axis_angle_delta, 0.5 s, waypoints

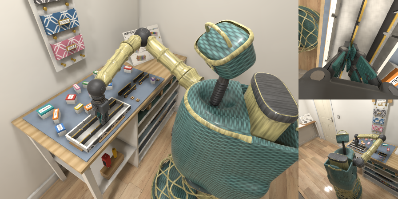R 595 26 50, -1 0 -100, 97 -26 -1, 3. Base. Camera 195 574 768, 18 -73 -66, -96 -27 3

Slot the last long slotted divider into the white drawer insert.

position: 0.0 0.0 -0.1; rotation: -0.12 -0.23 -0.97 0.1; gripper: 1.8
base: 0.0 0.0 0.0
